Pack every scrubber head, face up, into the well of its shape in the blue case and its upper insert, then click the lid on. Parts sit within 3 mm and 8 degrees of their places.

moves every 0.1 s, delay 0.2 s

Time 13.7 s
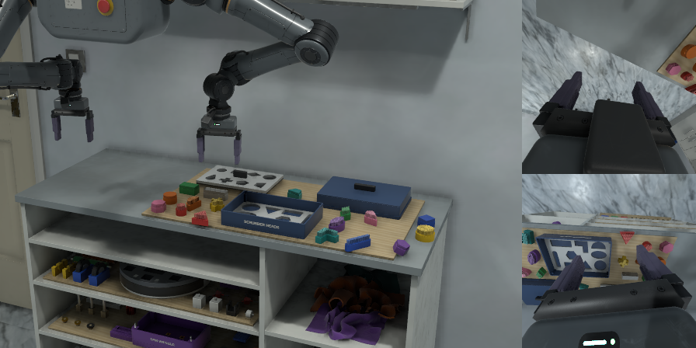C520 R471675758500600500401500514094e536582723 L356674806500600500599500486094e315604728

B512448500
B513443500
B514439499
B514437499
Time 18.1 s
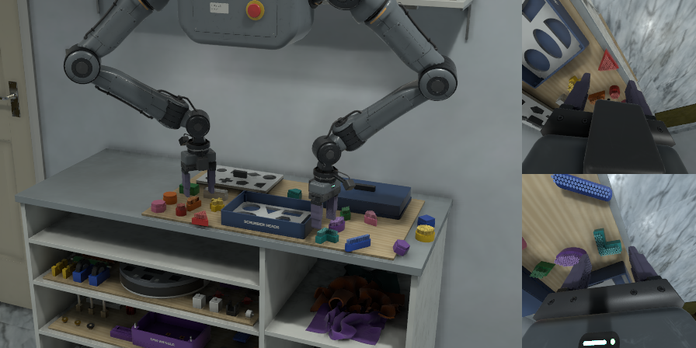C520 R545714740500600500441500419068e612604722 L453709770499600500405499469066e379606760

hold
L500501500
hold
L500500500
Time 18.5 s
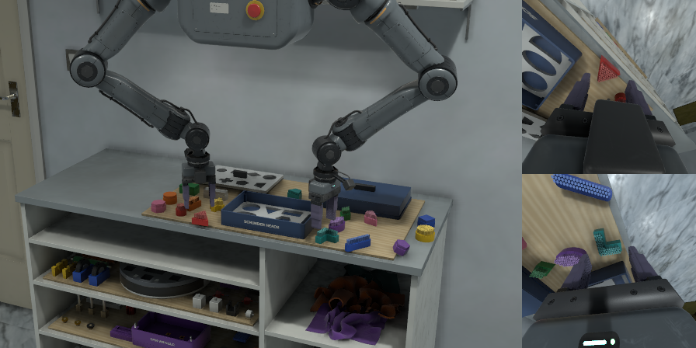C520 R545714740500600500441500419068e612604722 L454714770500600500402500479066e380607761

hold
hold
R499506500 L500505498500502500500
R498513500499501500500 L499511496500503500500
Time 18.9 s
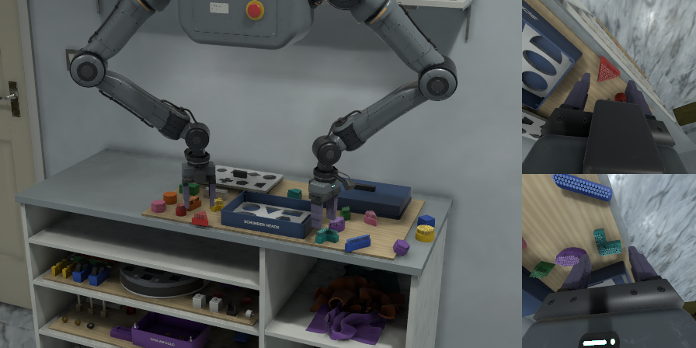C520 R545714740500600500441500419068e612604722 L454714770500600500402500479066e380607761

R499516499 L499515497500502500500
R500517500 L500517500
R500515500e494505506 L501515500
R500511500500500500460 L500511500500500500460
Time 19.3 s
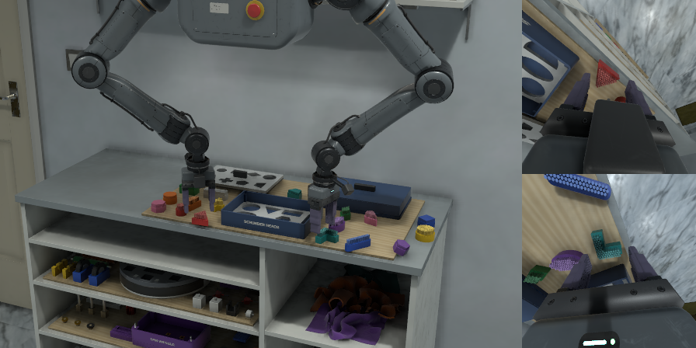C520 R544719740500600500440500420068e610606722 L453719769500600500402500482066e382608762

R500506500501500500460 L500506500500500500460
R500503499500500500460 L500503500500500500460
L500501500500500500460
L500500500500500500460
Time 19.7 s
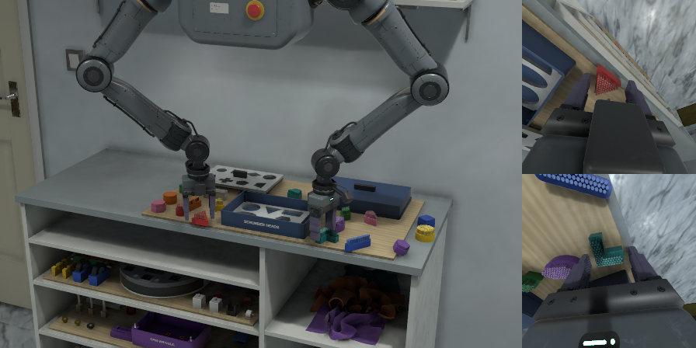C520 R544724739500600500440500420068e608608724 L453724769500600500402500482056e384611762

R501500500500500500460 L500500500500500500490
R500500499500500500490 L500500500500500500490
R500500500500500500490 L500500500500500500490
R500500500500500500490
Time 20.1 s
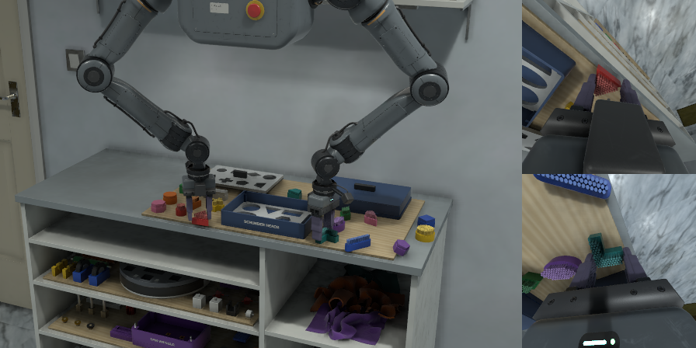C520 R544724740500600500440500420049e608608724 L453724769500600500402500482047e384611762

hold
hold
hold
hold
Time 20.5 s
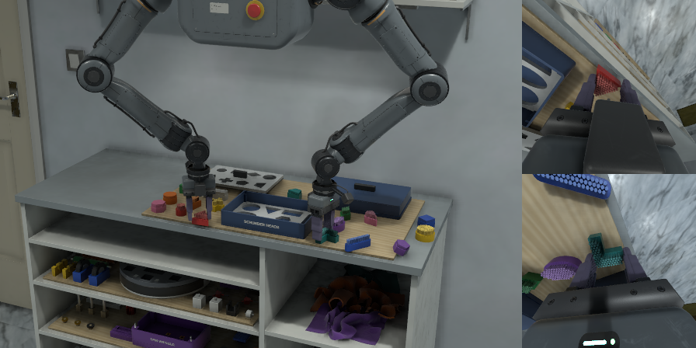C520 R544724740500600500440500420049e608608724 L453724769500600500402500482047e384611762

L500490500
L501479500
L506468502500496500500
L516462505500492500500
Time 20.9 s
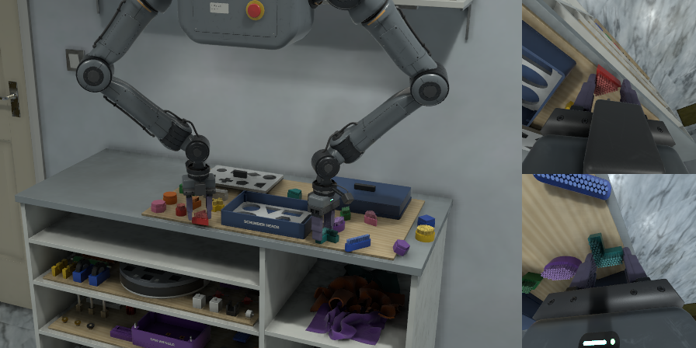C520 R544724740500600500440500420049e608608724 L454722769500600500402500482047e383610762

L531472510500485501500e512510482
L544486514500478501500e530523476
L552495515500473500500
L554499518500471500500
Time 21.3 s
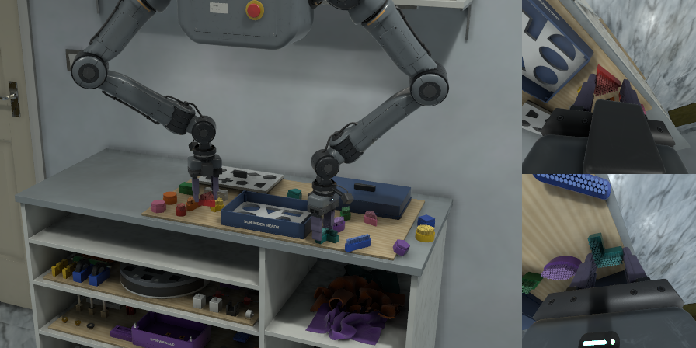C520 R544724740500600500440500420049e608608724 L461708771500600500405500469047e383609758

L556500519500470500500
L556500518500470500500
L552500516500473500500
L547500515500476500500
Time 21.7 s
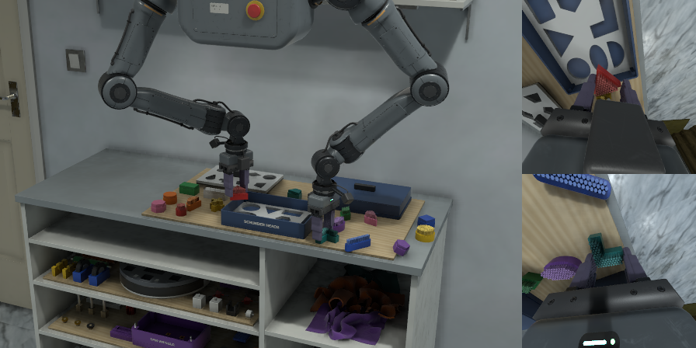C520 R544724740500600500440500420049e608608724 L484707779500600499427499432047e403622752

L537500512501482500500
L526503508501488500500
L513513504500493500500
L505521501500497499500
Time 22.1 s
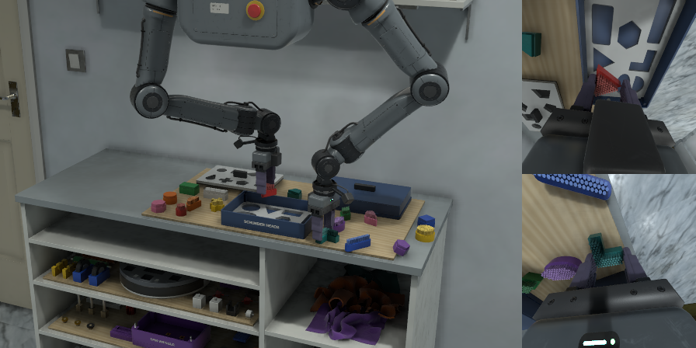C520 R545724740500600500440500420049e608608724 L506708786500600500458500409047e426629757

L501522500
L500518501500500500500
L500512501
L500507500
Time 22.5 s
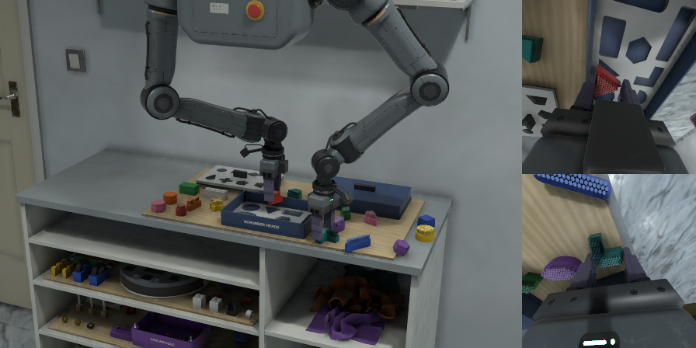C520 R544724740500600500440500420049e608608724 L509716787500600500462500407047e430629757

L499503499
hold
hold
hold
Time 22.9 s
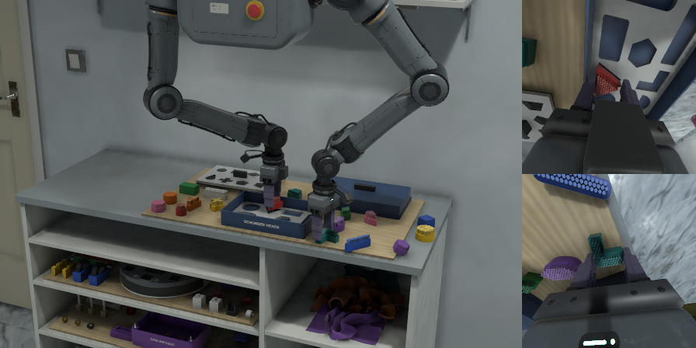C520 R544724740500600500440500420049e608608724 L509719787500600500462500407047e431629757

hold
hold
hold
hold
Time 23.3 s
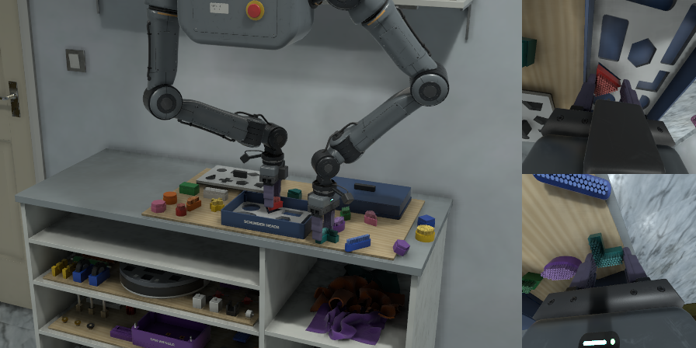C520 R544724740500600500440500420049e608608724 L509719787500600500462500407047e431629757

hold
L499502500
L499504500
L499504500
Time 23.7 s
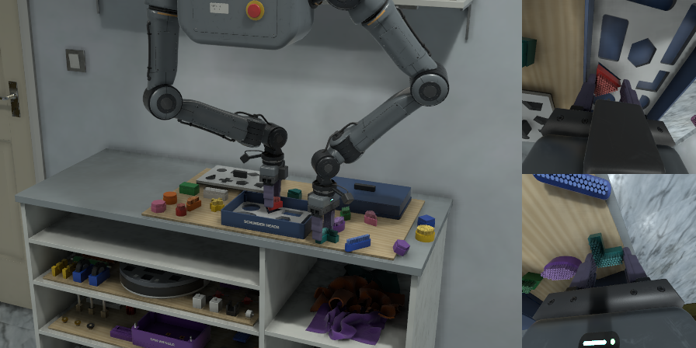C520 R544724740500600500440500420049e608608724 L509719787500600500462500407047e431629757

L500502500
L500501500
L500502500
L500503500
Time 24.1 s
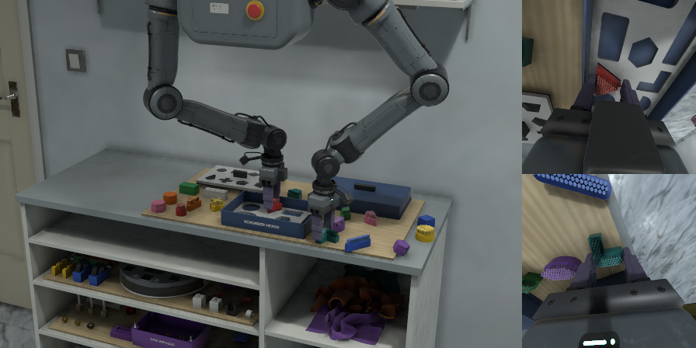C520 R544724740500600500440500420049e608608724 L508720787500600500462500407047e431629757

L500503500
L500503500
L500503500
L500504501
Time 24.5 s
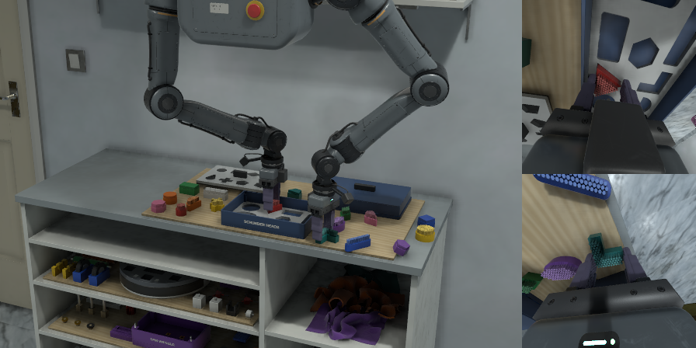C520 R544724740500600500440500420049e608608724 L508722787500600500462500407047e431629757

L500503501
L500502500
hold
hold
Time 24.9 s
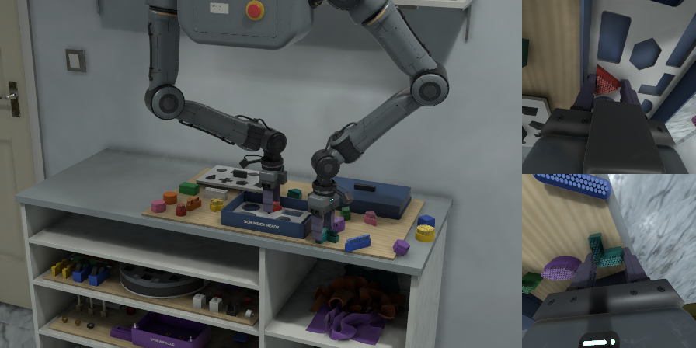C520 R544724740500600500440500420049e608608724 L508723787500600500462500407047e432629757

L500501500500501501510
L500501500500501501504
L500501499500500500500
hold
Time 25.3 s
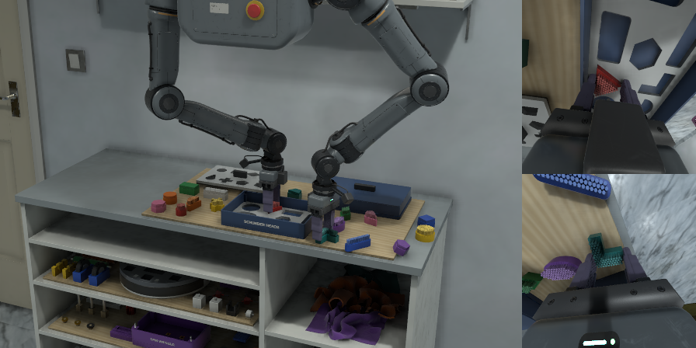C520 R544724740500600500440500420049e608608724 L508723787500600500462500408047e432629757

hold
hold
R500495500 L500493500
R500484500 L500482500
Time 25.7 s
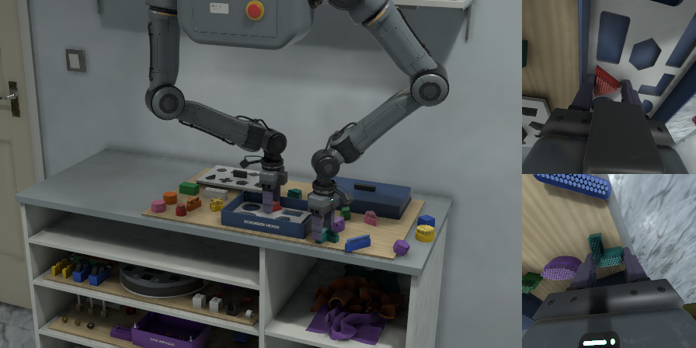C520 R544724740500600500440500420049e608608724 L508723787500600500462500408051e432629757

R500472500500499500500 L498475502
R499462501500498500500 L495473504
R495466503500493500500 L485480511500500500493
R490481505500485500500e501498512 L471491522
